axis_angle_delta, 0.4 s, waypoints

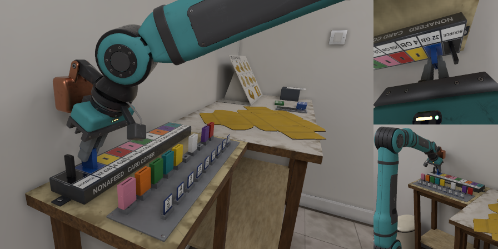R 776 176 62, 50 0 -86, 0 100 0, 11. Camera 415 482 258, 41 -87 -29, -90 -44 4

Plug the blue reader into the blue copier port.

position: 0.0 0.0 0.3; rotation: 0.42 -0.34 -0.84 0.6; gripper: 2.5
